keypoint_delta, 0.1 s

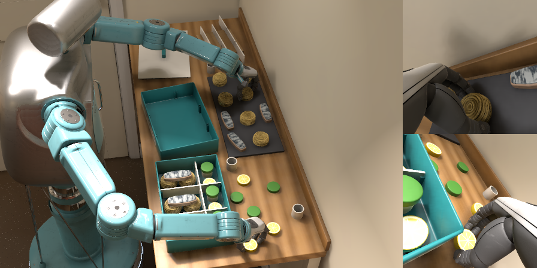R 141 1372 906, 0 100 0, 77 0 63, 37, tips 15 23 124, 21 74 125, 4 75 125. L 168 1354 1543, 0 100 0, -68 0 -73, 52, tips 15 -12 125, 21 -79 125, 4 -79 125. Base. Camera 1386, 0 71 70, 100 0 0

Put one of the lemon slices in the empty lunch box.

R500498500512501510488501490t500508499i500494500m500497499 L500500500512499513488499487t500488499i500506500m500503500
